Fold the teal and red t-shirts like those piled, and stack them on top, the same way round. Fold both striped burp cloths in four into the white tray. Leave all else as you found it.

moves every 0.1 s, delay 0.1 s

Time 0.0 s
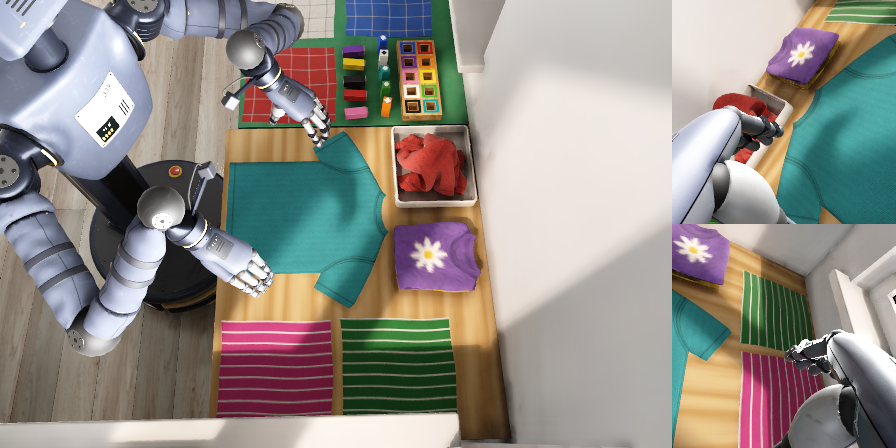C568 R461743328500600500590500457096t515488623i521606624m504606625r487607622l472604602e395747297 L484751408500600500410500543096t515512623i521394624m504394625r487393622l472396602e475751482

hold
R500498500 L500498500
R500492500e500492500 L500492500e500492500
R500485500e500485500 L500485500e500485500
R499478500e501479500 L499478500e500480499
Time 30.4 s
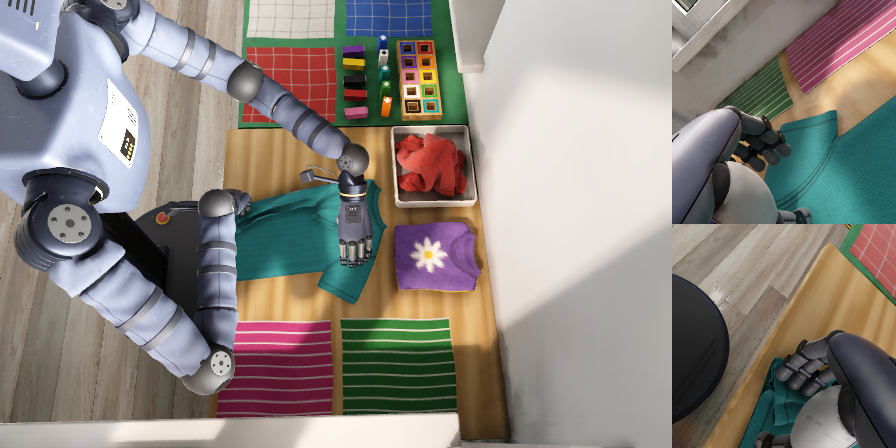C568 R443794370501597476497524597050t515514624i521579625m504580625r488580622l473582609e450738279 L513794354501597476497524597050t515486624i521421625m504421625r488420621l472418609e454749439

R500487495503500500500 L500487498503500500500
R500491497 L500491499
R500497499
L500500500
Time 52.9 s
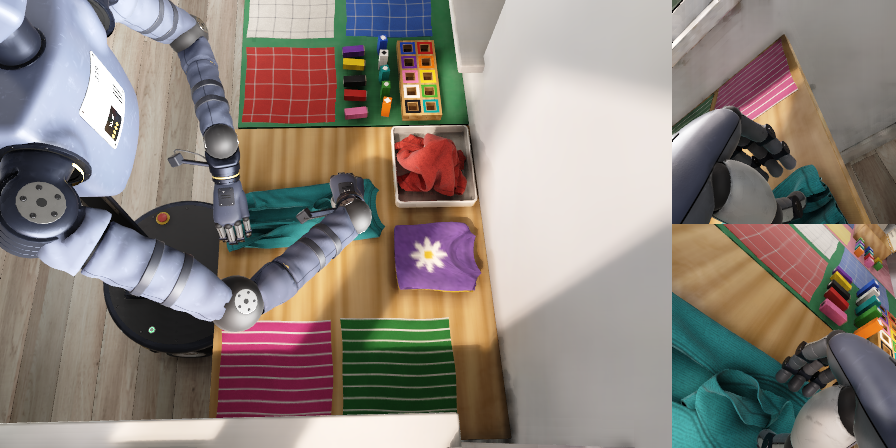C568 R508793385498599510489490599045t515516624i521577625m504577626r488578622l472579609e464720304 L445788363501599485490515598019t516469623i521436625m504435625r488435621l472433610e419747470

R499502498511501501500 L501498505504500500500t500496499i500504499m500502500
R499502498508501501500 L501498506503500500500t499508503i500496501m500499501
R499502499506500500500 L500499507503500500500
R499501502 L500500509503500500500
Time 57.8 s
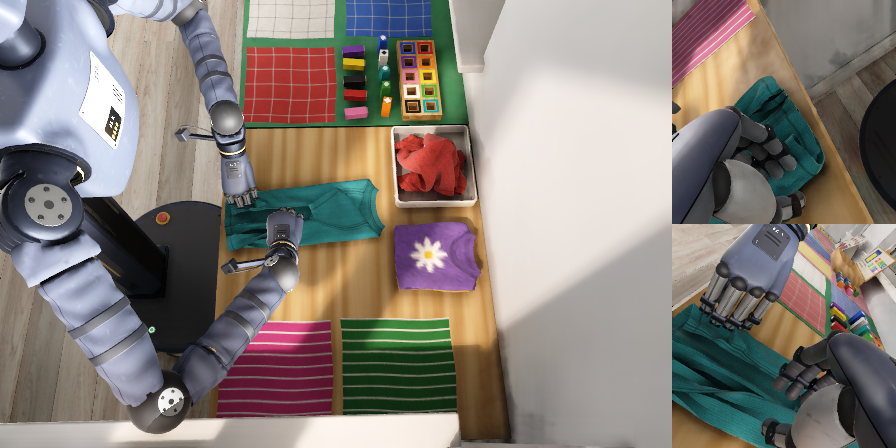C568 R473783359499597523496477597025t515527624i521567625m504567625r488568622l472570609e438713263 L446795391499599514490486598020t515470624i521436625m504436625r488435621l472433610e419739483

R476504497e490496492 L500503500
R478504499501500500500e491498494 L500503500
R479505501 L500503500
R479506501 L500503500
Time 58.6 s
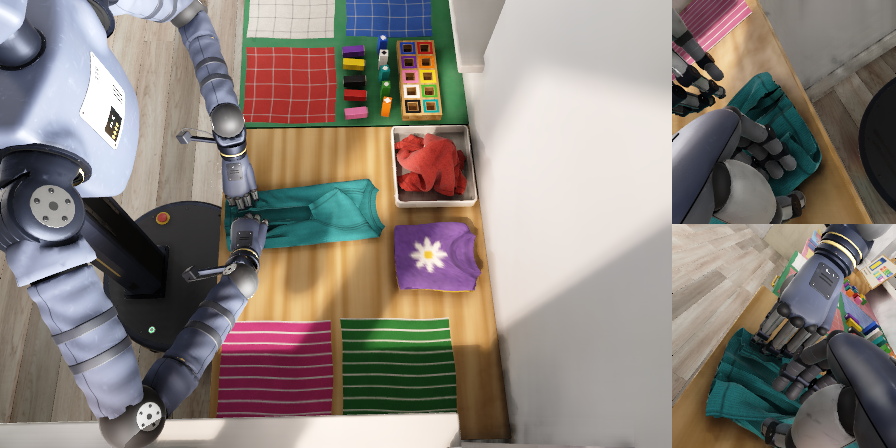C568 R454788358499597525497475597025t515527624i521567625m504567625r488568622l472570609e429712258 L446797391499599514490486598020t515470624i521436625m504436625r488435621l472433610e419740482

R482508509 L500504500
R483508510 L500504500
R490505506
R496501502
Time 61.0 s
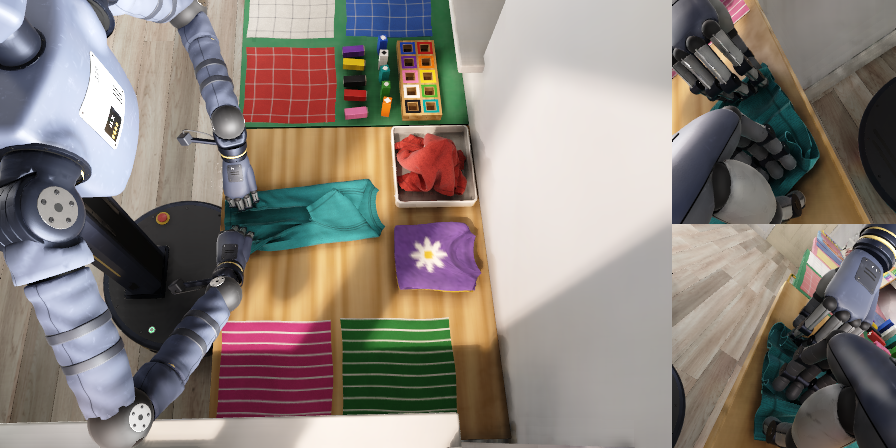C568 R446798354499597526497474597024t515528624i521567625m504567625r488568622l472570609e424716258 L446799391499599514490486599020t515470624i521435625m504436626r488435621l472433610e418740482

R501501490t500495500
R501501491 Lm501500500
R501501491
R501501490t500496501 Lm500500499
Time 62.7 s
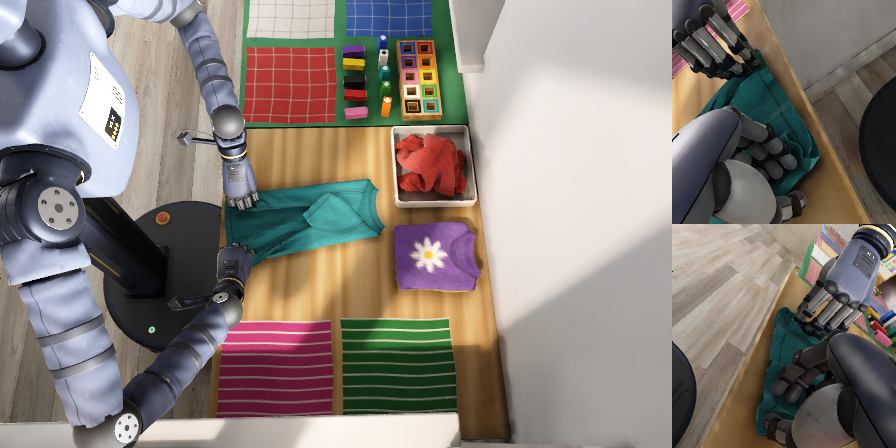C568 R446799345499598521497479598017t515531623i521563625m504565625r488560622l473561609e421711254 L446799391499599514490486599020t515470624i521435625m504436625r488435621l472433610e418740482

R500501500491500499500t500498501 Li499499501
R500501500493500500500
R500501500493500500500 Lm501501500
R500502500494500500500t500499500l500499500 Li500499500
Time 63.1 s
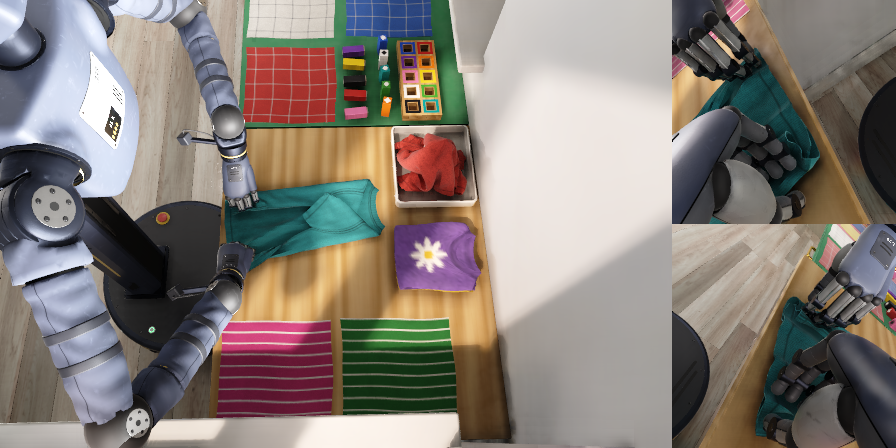C568 R446799345500600509497491600018t515531624i521563625m504565625r488559622l473561609e426710255 L445799391499599514490486599020t515470624i521436626m503436625r488435621l472433610e418740482

R501502500495500500500m500499500
hold
hold
R500501500 Lm500499500
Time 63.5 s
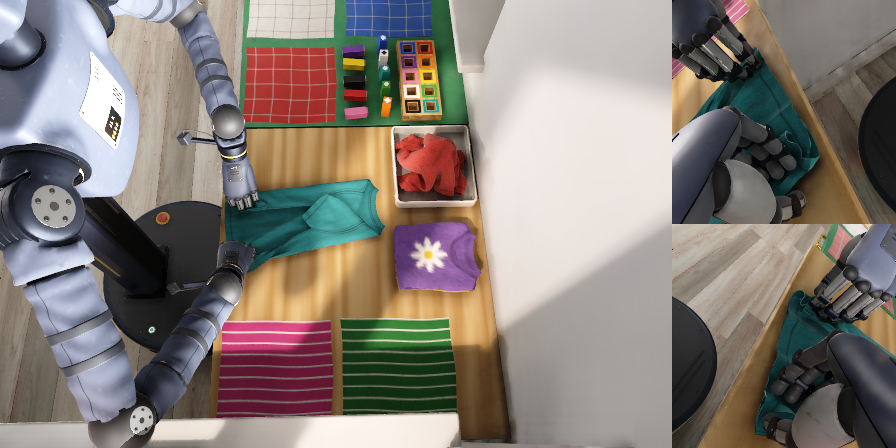C568 R447800345500600503497497600017t515531624i521563625m504564625r488559622l473560609e427711256 L445799391499599514490486599020t515470624i521436625m504436625r488435621l472433610e418740482

hold
R500501501t500505499i500497499m500498500 L500498500
R500501503t501515496i500491498m500496499 L501493501499500500500m499499500
R500501504t502526490i499486495m500493497 L501488502498500500500i501500500
R500501504t503525489i499486495m500492497r500499500l500499500 L501485503498500500500
R500500505i499488495r500498500l500498500 L502485504498500500500i500501500
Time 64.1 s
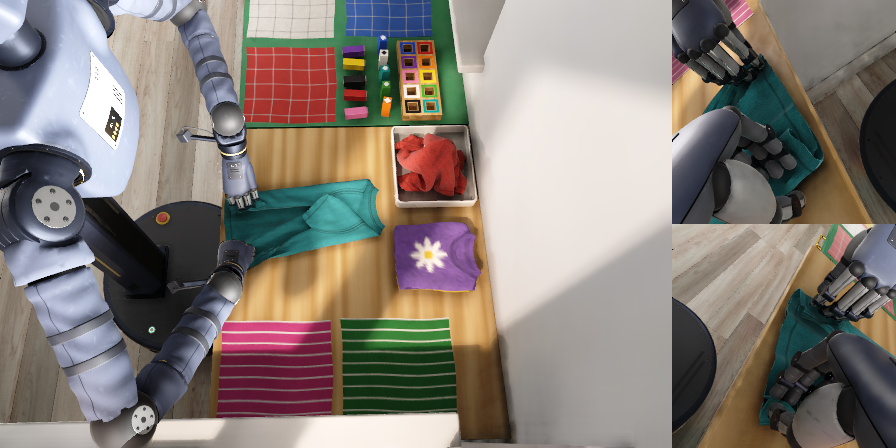C568 R447800346500600503496497600000t516543621i521557624m504560624r488559622l473560609e427712257 L446796391499599512490488599021t515470624i521435626m504435625r488435621l472433610e419739484

R499500505t503519491m501495499r500498500 L503486506497499500500m501501500
R499500505i500487495m501495499r500498500l500498500 L504487509497499500500
R500500505t503520491i500486495r500498500l500498500 L504487513497498500500
R500500504t503520490i500485495m500494498r500498500l500498500 L506487516496497499500
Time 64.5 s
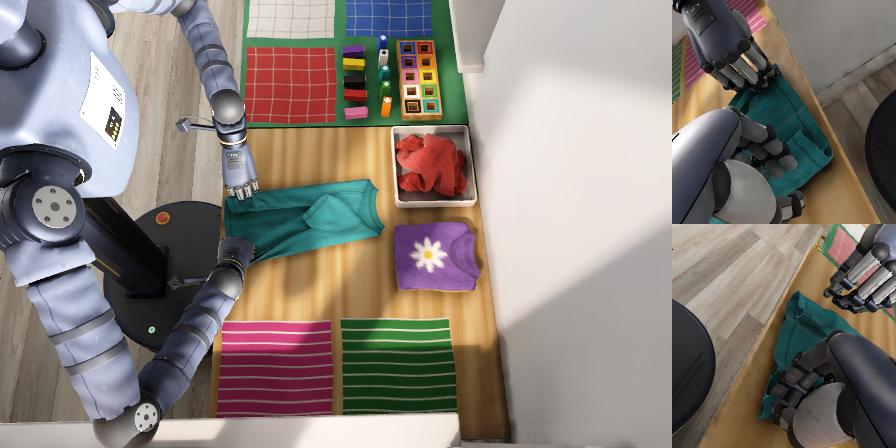C568 R447800347500600503497497600000t516544621i520557624m504557624r488556622l473558609e427713257 L447790394499600509489491599020t515470624i521436626m504436625r488435621l472433610e418736488

Rm500493498r500498500l500498500 L506487519496496500500
Rt502521490i499484494r500498500l500498500 L508487522497495500500
Ri498484494m500494498r500498500 L508488524497495499500
Rt502521489i498483493m500495498l500498500 L507490521497496499500
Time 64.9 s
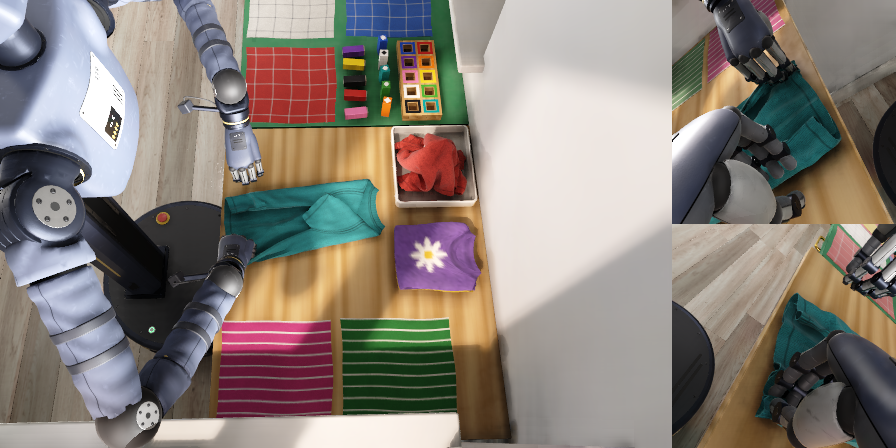C568 R447800349500600503496497600000t516545621i522557625m504554623r488554622l472556609e428713258 L449784402499600503483497599020t515470624i521436626m504436625r488435621l472433610e415729496

Rt503522489i498482493m500494498r500498500 L504495511498498500500
Rt503522489
R500501500l500499500
Rt504523488i500481492r500499500 L500500500
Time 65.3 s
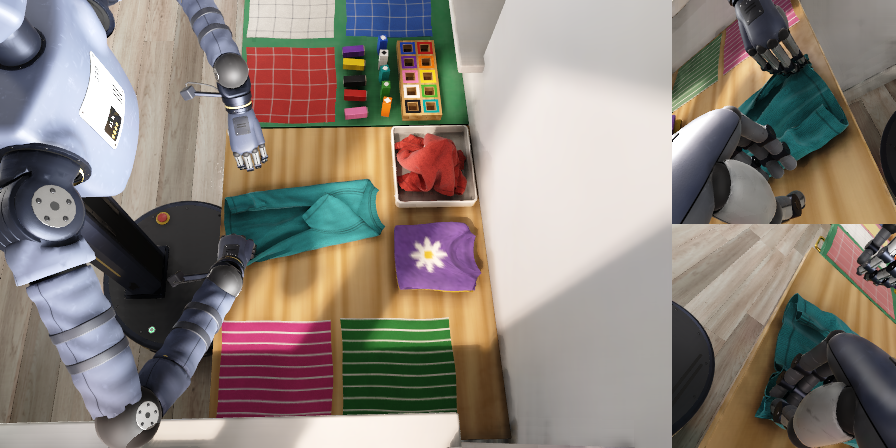C568 R446800349500600503496497600000t515545621i519557625m503553624r488552622l472554609e428713258 L451781407500600500479500598020t515470624i521436626m504436625r488435621l472433610e413724501

Rm501494497l500499500
hold
R501498500499500500500e503497500
R501494500
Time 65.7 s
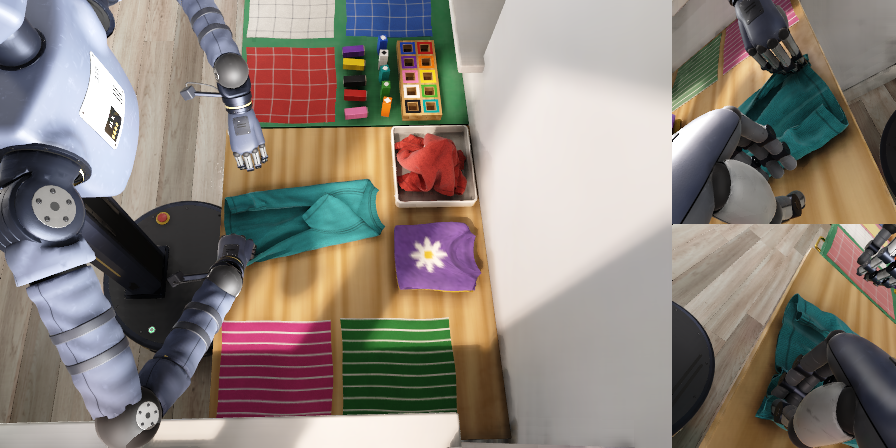C568 R446800349500600503496497600000t515545621i518558625m504553624r488551622l472553609e428713258 L451781407500600500479500598020t515470624i521436626m504436625r488435621l472433610e413724501

R500492501498500500500
R500491502497500500500
R500491503497500500500
R500492503497500500500
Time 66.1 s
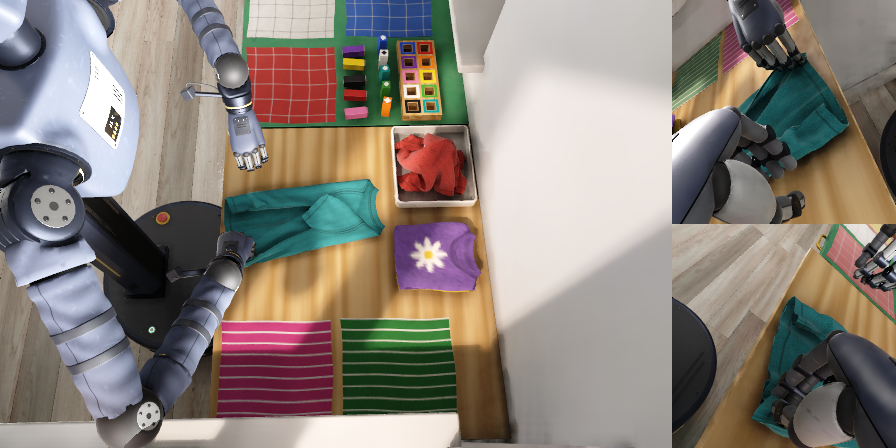C568 R446796349500600499496500600000t515545621i518558625m504553624r488551622l472552609e429712258 L451781407500600500479500598020t515470624i521436626m504436625r488435621l472433610e413724501

R500492504496500500500
R500491505495500500500
R500491507494499500500
R500491508494499499500
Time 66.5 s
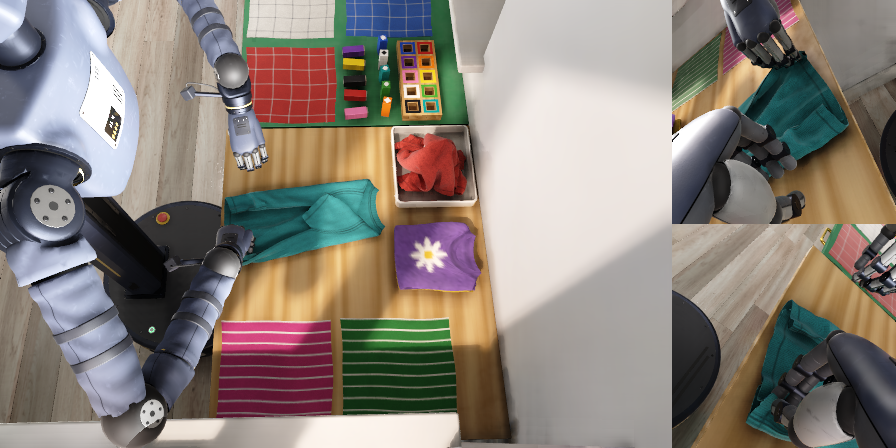C568 R446793350500600493496507600000t515545621i518558625m504553624r488551622l472552609e430713259 L451781407500600500479500598020t515470624i521436626m504436625r488435621l472433610e413724501

R500493508493499499500
R500495508493499500500
R500497508493499500500
R499499509493499500500
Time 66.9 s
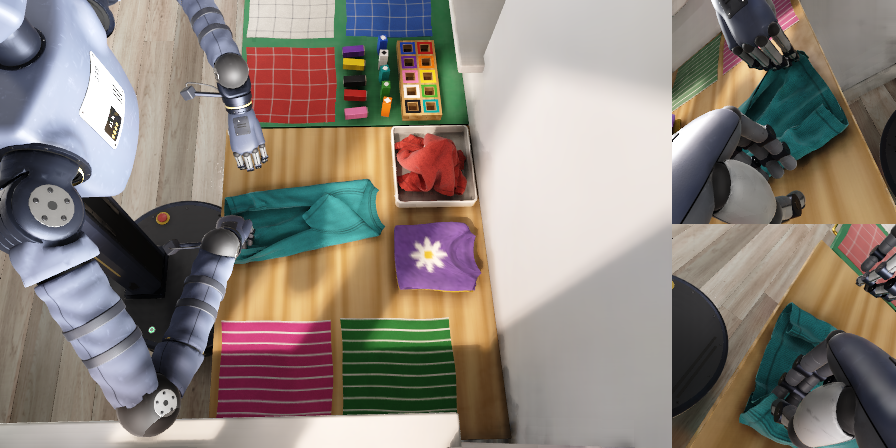C568 R446790354501599483495517598000t515545621i518558625m504553624r488551622l472552609e434716263 L451781407500600500479500598020t515470624i521436626m504436625r488435621l472433610e413724501

R499501509493499500500
R499501509493499500500
R500502509493499499500
R500502509492500499500
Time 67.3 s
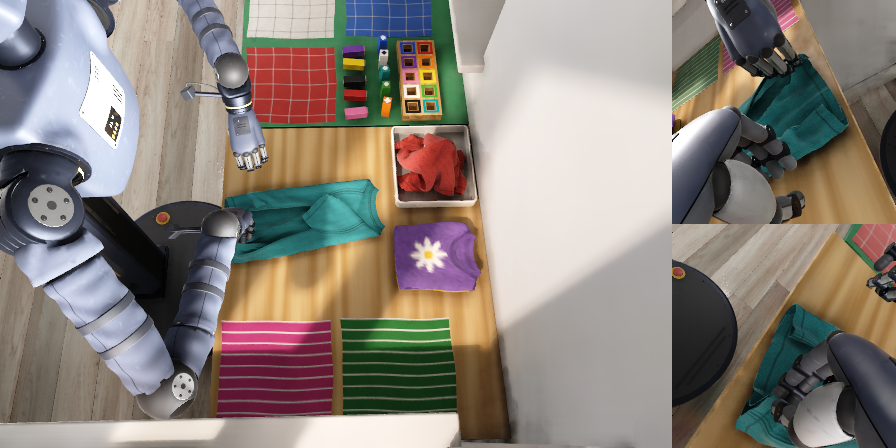C568 R446790357501596473494527596000t515545621i518558625m504553624r488551622l472552609e439720269 L451781407500600500479500598020t515470624i521436626m504436625r488435621l472433610e413724501

R499502508493500499500
R499502508494499500500
R499503507494499500500
R499503507494499499500
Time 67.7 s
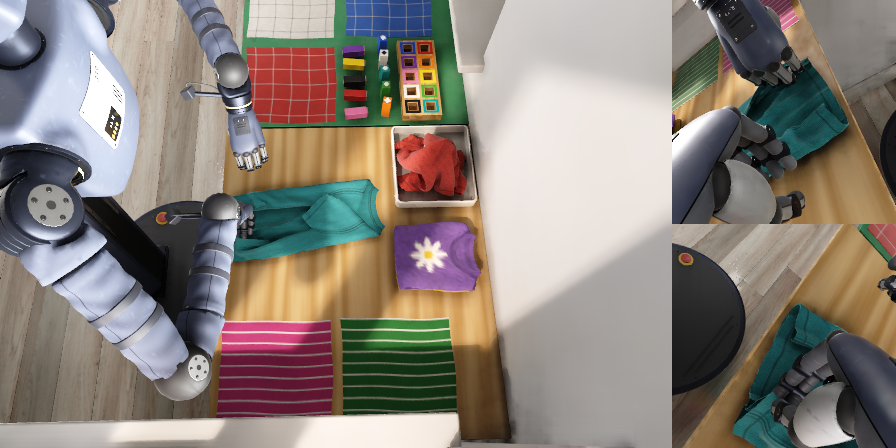C568 R446791360502593463493537593000t515545621i518558625m504553624r488551622l472552609e443724277 L451781407500600500479500598020t515470624i521436626m504436625r488435621l472433610e413724501

R499503507495500499500
R500504507495500500500
R499506506495499500500
R499506506495499500500
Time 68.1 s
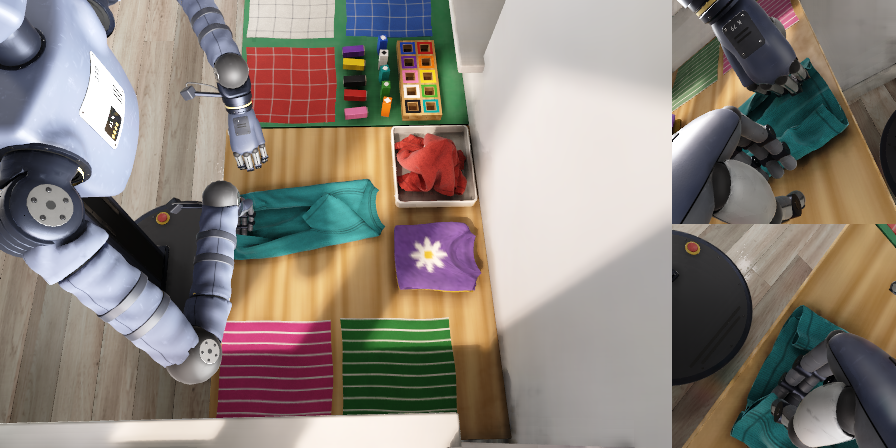C568 R446793363503590456493544590000t515545621i518558625m504553624r488551622l472552609e446728283 L451781407500600500479500598020t515470624i521436626m504436625r488435621l472433610e413724501

R499506505496499500500
R500506505497499499500
R500505503498500499500
R499502502499500500500
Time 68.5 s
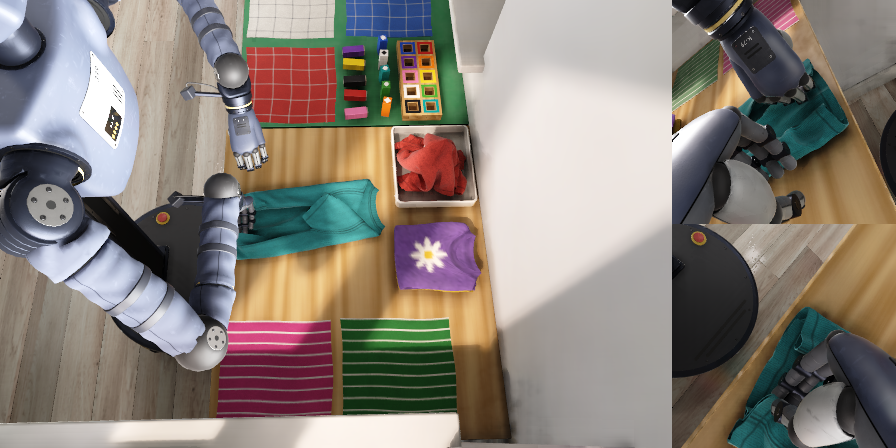C568 R445795365505587451492549587000t515545621i518558625m504553624r488551622l472552609e448730289 L451781407500600500479500598020t515470624i521436626m504436625r488435621l472433610e413724501

hold
hold
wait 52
R500500503
R499500507
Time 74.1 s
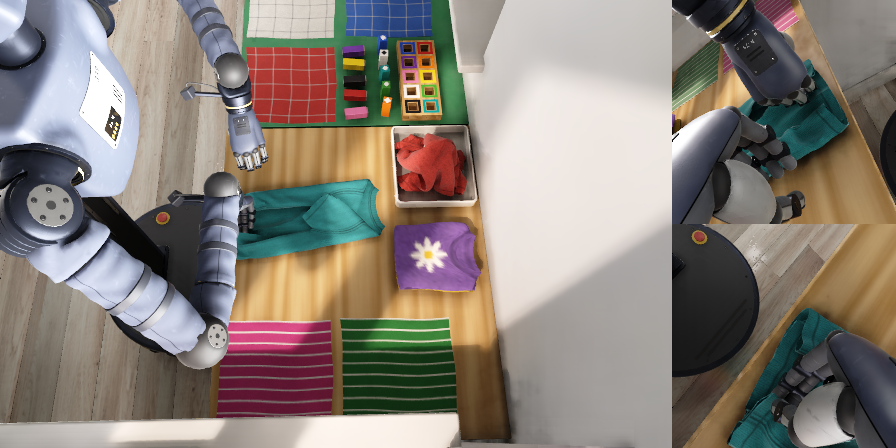C568 R445796365504587451492550586000t515545621i518558625m504553624r488551622l472552609e448730290 L451781407500600500479500598020t515470624i521436626m504436625r488435621l472433610e413724501

R499500509
R499500510
R499500510
R499500509
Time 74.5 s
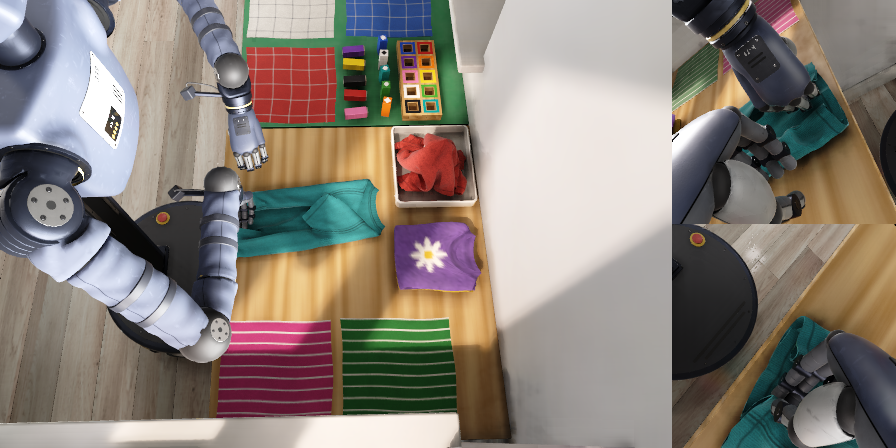C568 R445796368504587450492550586000t515545621i518558625m504553624r488551622l472552609e449732293 L451782407500600500479500598020t515470624i521436626m504436625r488435621l472433610e413724501

hold
hold
hold
R500499500501500500500
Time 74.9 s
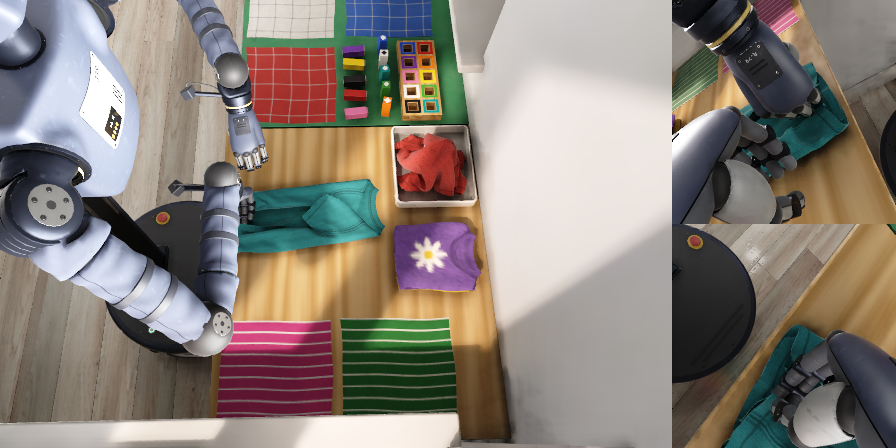C568 R445796371504587450492550586000t515545621i518558625m504553624r488551622l472552609e449733295 L451781407500600500479500598020t515470624i521436626m504436625r488435621l472433610e413724501

R500498500505500500500t503518491i502484494m501497498r499503500l500503500
R500497498509500501500t501500499i502498498m500508500r500508500l499509501
R500497497511500501500t500480503i502512500m500512501r500519500l499518501
R500497497512500501500t499474503i501516500m500517501r500521500l500519500
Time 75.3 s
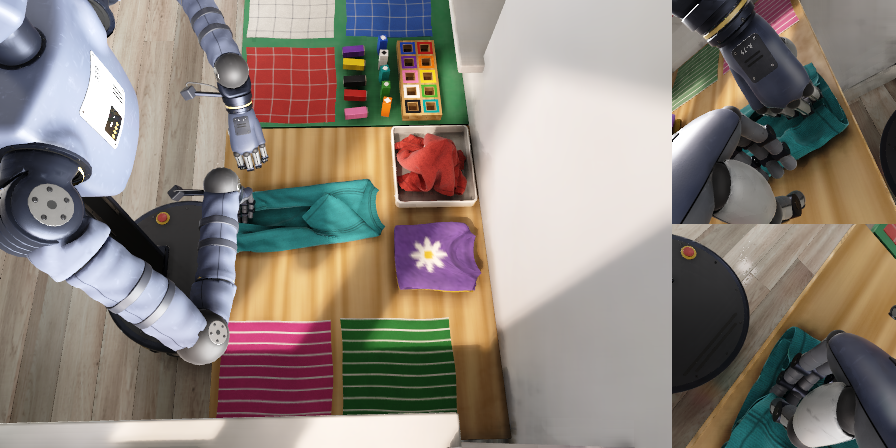C568 R445795371504591458492542591000t516544621i520559625m504558624r487556622l472559610e448732292 L451782407500600500479500598020t515470624i521436626m504436625r488435621l472433610e413724501

R500497497512500501500t499476502i501515500m500515501l501513499
R500497497512500501500t500489501i500507500m500509501l501507499
R500498497511500501500t500497500i500502500
R500498498510500501500
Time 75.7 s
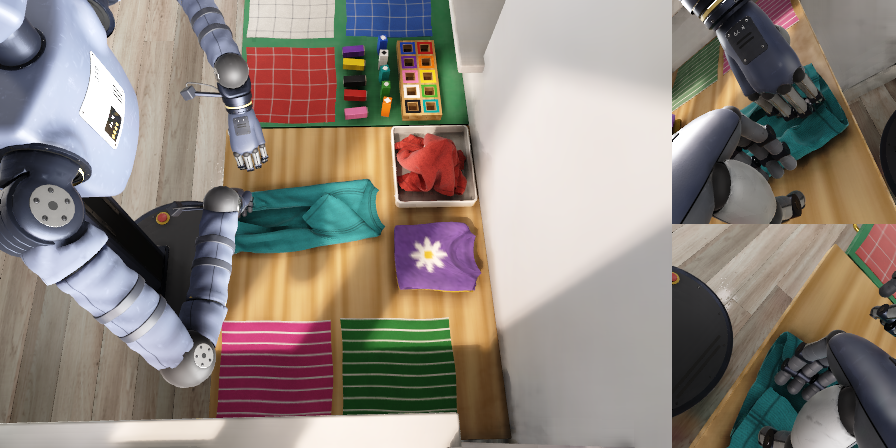C568 R445794370502597475491525596040t515519624i521575625m504574625r487575622l472576609e443729282 L451782407500600500479500598020t515470624i521436626m504436625r488435621l472433610e413724501

R500498499507501500500
hold
hold
hold
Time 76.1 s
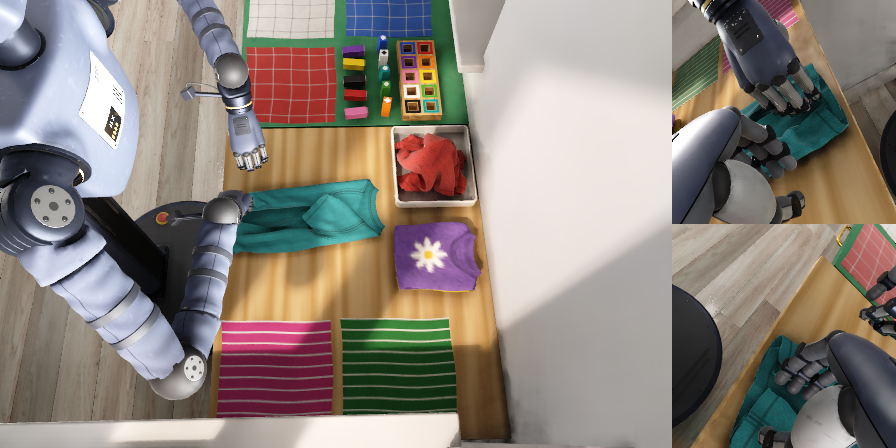C568 R445793370502599483492517598040t515519624i521575625m504575626r487575622l472576609e440728277 L451781407500600500479500598020t515470624i521436626m504436625r488435621l472433610e413724501

R502492497501502501500t500502500i500499500m500499499r500497500l500497500 L507497502499497500500t500507500i500493500m500493500r500493500l500494500
R505483494503504501500t500509499i500496499m500497499 L514494504499494501500
R508479493504506501500t500502500i500499500m500499500 L518493505499492502500r500495500
R509480493504507501500t501508499i500496500m500497500e500487487 L519493504499491501500
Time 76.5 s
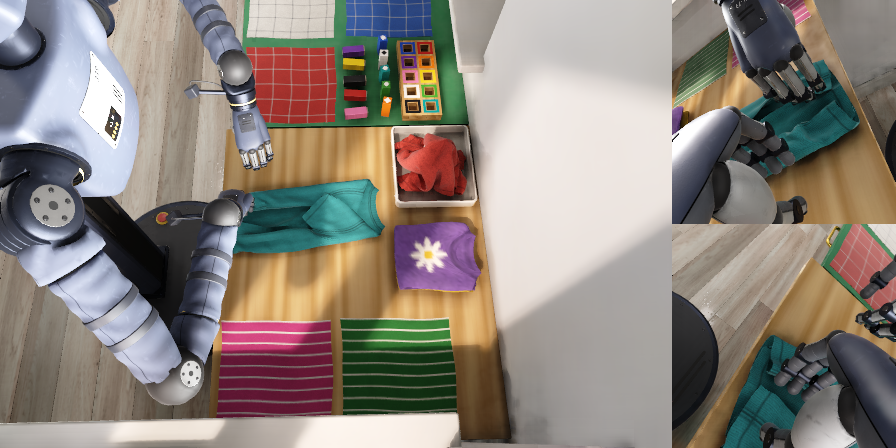C568 R446789369500599486496514599033t515524624i521572625m504573625r487572622l472574609e440726275 L455780408499600499474500597032t515476624i521430626m504430625r488429621l472428610e413723502

R511482494503508502500t500498501i500499501m500499501 L519494504498491501500
R513485495503508502500t500503500i500498500m500499500 L519495503498491501500
R514489496504509501500t500496501i500501500 L520496502499490502500
R515493496503509501500 L521496501499490501500
